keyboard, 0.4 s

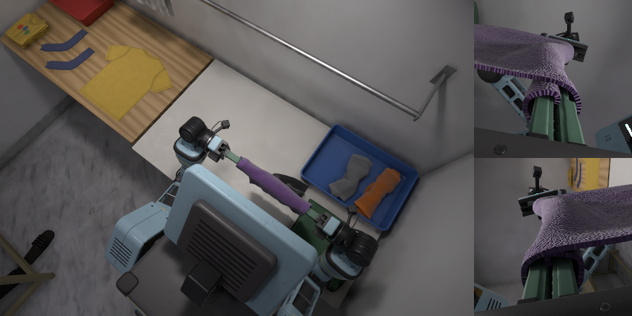R 152 832 154, -77 10 63, 18 98 7, 3. L -17 833 287, 82 10 -57, -1 -98 -20, 3. Base. Camera 1267, -4 94 35, 100 5 0

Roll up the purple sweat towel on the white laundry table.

R> x3 L> x3 B 0 26 -0.1
